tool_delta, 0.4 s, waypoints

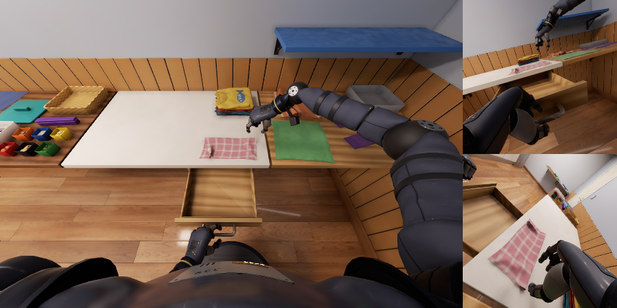R 109 486 489, -5 99 14, -100 -5 -1, 29, tips 15 16 125, 15 77 125, 7 43 74, -10 40 66, -21 40 60. L -46 632 99, 48 82 32, -1 37 -93, 14, tips 15 -26 124, 15 -67 126, 7 -43 71, -10 -41 65, -21 -38 58. Base. Head 0 53. Camera 1377, 0 80 60, 100 0 0

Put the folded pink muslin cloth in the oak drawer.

R490520503503503501501t500500500i500500500m500500500r500500500l500500500 L517483475495498514501t500501500i500500500m499499504r500500502l500499501
